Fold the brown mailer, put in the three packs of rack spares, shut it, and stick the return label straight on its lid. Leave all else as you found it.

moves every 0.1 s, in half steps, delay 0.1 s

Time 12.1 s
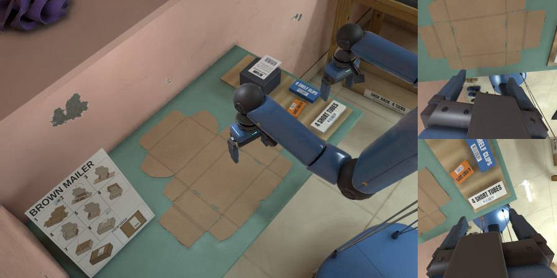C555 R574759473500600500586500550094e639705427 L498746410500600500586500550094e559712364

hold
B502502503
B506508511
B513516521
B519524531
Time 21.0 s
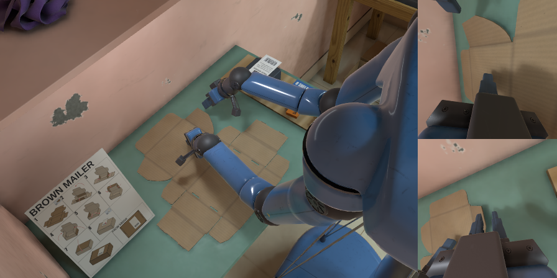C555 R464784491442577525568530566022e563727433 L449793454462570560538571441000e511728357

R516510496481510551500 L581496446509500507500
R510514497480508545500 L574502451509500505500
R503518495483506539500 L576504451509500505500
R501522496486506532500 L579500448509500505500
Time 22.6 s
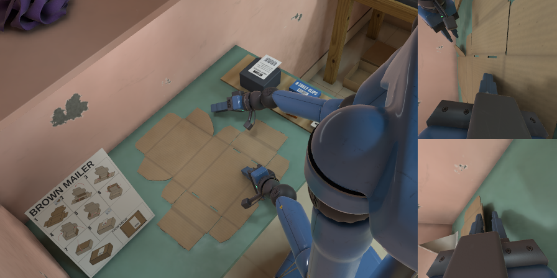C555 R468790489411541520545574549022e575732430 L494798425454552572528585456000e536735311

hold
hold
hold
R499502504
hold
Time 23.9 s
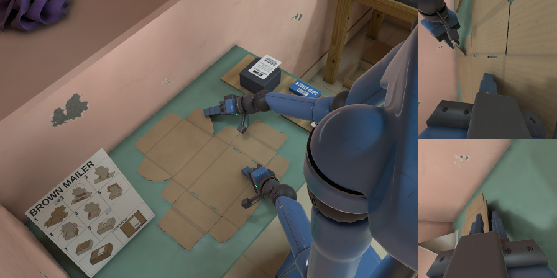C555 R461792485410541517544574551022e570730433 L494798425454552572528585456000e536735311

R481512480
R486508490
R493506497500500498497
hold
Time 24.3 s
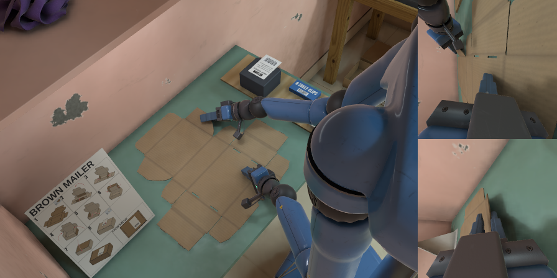C555 R458794481410541517544574551016e567729432 L494798425454552572528585456000e536735311

R498500500498500500497
hold
R500502502500500500497
hold
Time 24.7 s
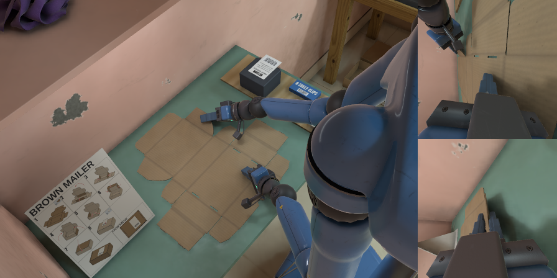C555 R458794481410541517544574550010e567729432 L494798425454552572528585456000e536735311

R498502502500500500497
hold
hold
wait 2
R502482500505492505500
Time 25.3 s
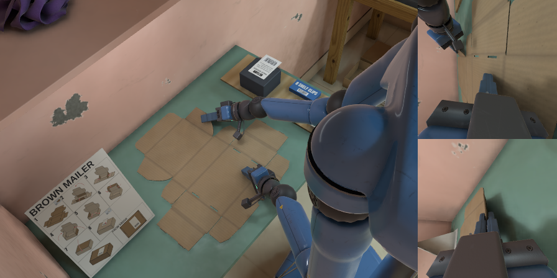C555 R458794481410541517544574551007e567729432 L494798425454552572528585456000e536735311

R507462495512482512500
R517444490519474520500
R528428482527466522500
R540420472536462523500
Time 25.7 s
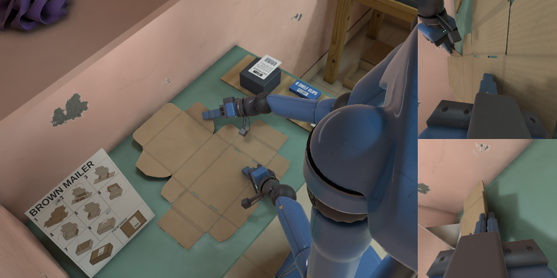C555 R460785478405530507527572564007e571730431 L494798425455552573527585456000e536735311

R553420460544458522500
R564430450550456523500
R573442445554458525500
R578460440562460523500
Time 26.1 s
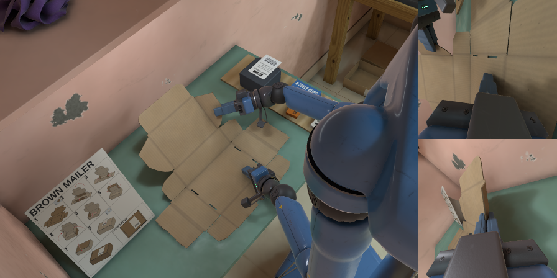C555 R473769468403516484493547588007e583734426 L494798426455552573527586456000e536735311

R582476438568464521500
R582496438570470524500
R582512436573472530500
R578530438581460531500
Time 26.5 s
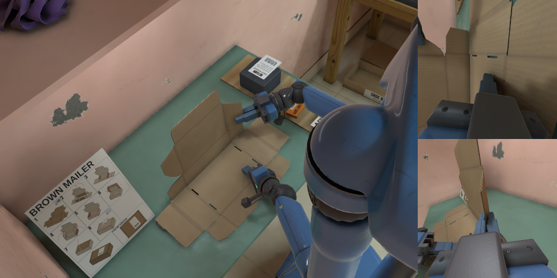C555 R488766456406513469469502595007e594736416 L495798426455552573527586456000e536735311

R570544441589448528500
R559556449590454523500
R548562455584466522500
R533552463565476519500
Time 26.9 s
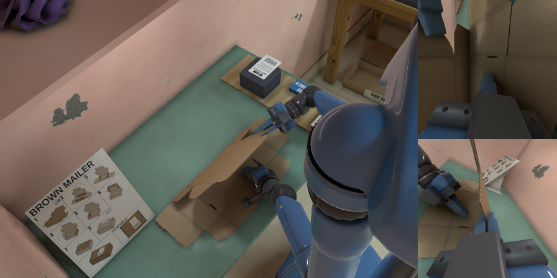C555 R505777443416523451450433555008e598736411 L495798426455552573527585456000e536735311

R520536471542484512500
R509522480521490505500
R501508490499496496500
R482476505461504483500
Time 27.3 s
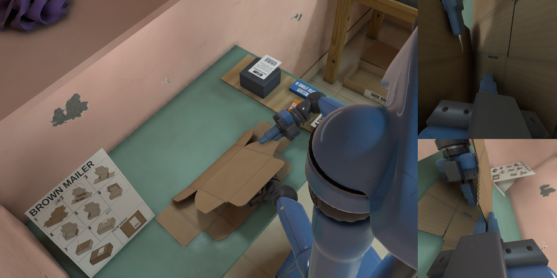C555 R509782440417528452454416530008e600736408 L496798425456553573528585455000e536735310

R464448519428514474526
R453446527422522475500
R452458529432530479500
R452464531437534483500
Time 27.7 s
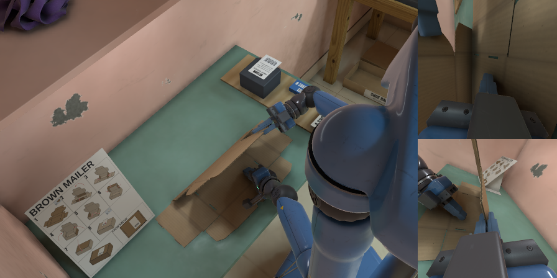C555 R502773445413517453451448570007e597736412 L495798425455553572528585455000e536735310

R450466533437534483500
R431472554428532474500
R410480574419528467500 L492516501
R408496576421528473500 L492500501
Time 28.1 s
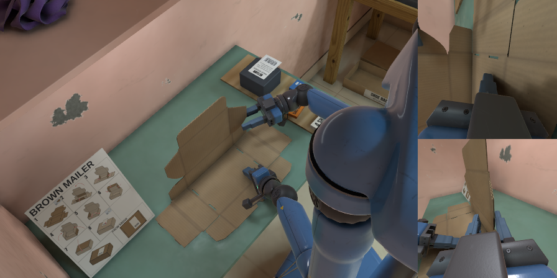C555 R489765454406512468468498595034e595736414 L495798425455552572528585456000e536735311

R425510565437528481500 L490482501493498497540
R472506544464518489500 L486480500493498491500
R520494527489508495512 L484488498492498483500
R550488521 L481492497489498477500
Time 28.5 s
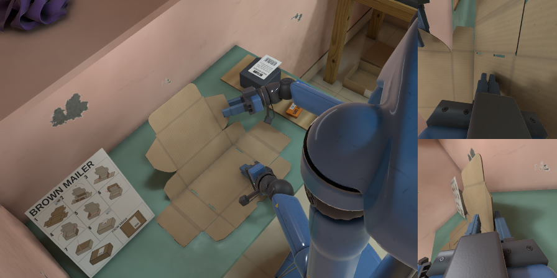C555 R478766467403513478484538591034e587735423 L493796425458558569533581452013e536735310

R559488516502498500500 L481496497486498476500
R563500499510490488500 L479504495484498474500
R565518476521482477500 L475504497484498472500
R573530449531474465500 L473502498484500470500
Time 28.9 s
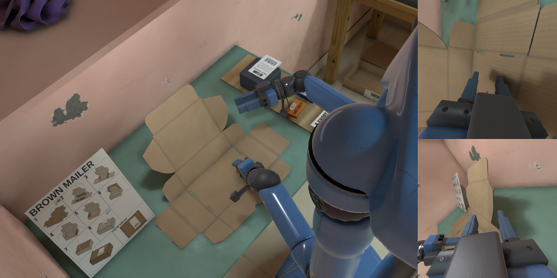C555 R492765468405521475483534593046e591736420 L489794425469572562548568445040e537736315

R577538420538466456500 L473500496484500470500
R562542394542462452500 L475496497486498472500
R541544377543460449500 L477494497486498472500
R532542374543460449500 L478494499486498472500
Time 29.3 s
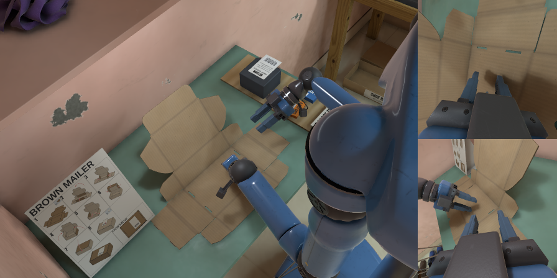C555 R506773449427558465467515593046e599736410 L483794424486584553562549439040e534736324

R529540379542460452500 L478496499484498474500
R526536385540462454500 L478498501484498476500
R525532393540464454500 L480500501486498476500
R527532395538466456500 L482500503488498475500
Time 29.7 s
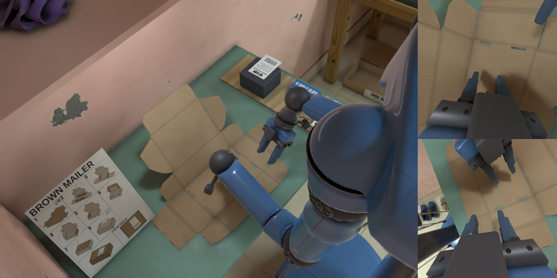C555 R512782423464589473444503583046e607736407 L478793424503590543571529435040e526736334

R525530393538464456500 L482502503489498477500
R522530400533468461500 L484506504487498480500
R518530413522478471500 L489508506489498481500
R513534437512488482500 L493508507492500483500
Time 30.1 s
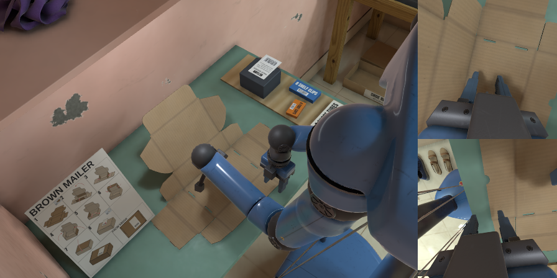C555 R517787404494600492428501569046e600736412 L475794425516592536575513435040e518733343

R506540469505494493500 L495508507492500485500
R502534488 L497506505495500491500
R501516496 L498502502497500496500
hold
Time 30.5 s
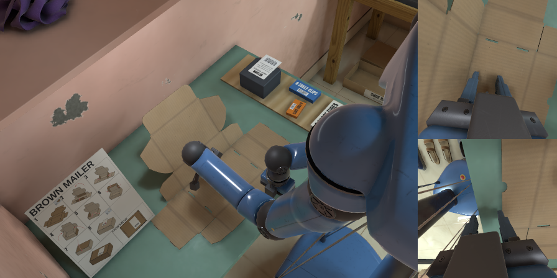C555 R519795395503600499424503565046e596736411 L474795426527591531576500434040e511731349

R500500500
hold
hold
hold
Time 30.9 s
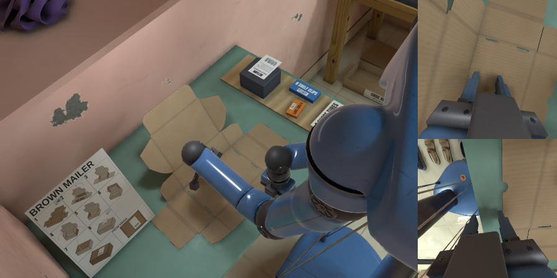C555 R519796395502600498424503565046e596736412 L473795426527591531576500435040e511731349

hold
hold
R500498498
hold
R500498498
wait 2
R488490488500506500500
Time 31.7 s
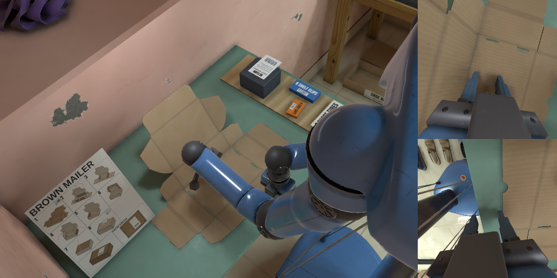C555 R519795395502600498424503565046e596736412 L474795426527591531576500435040e511731349

R476486475500510500500
R477502477500510500500
R484520486500510500500 L500502498
R493524493 L493510495500508500500
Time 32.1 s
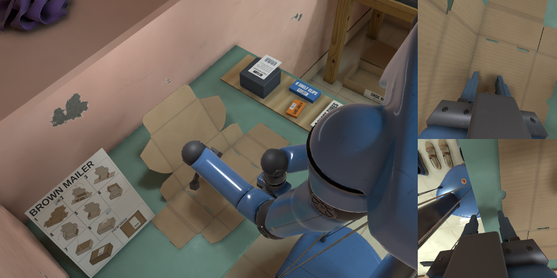C555 R515794391502600498428503569046e591736410 L474795426527591531576500434040e511731349

R498520498 L488518490500516500500
R498518500 L491522493500512500500
R496518503 L498524498
R493512509 L500526498
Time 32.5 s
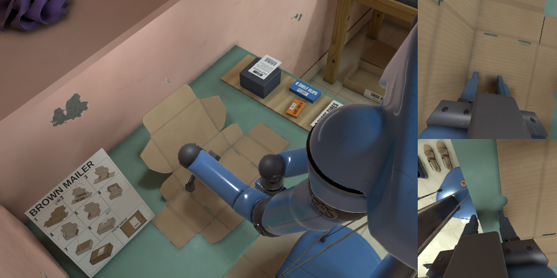C555 R514799390502600498430503571046e590736410 L472798425529591529571500429040e509729351

R488504514 L500530498
R486496514 L500532498
R489486510
R487476510
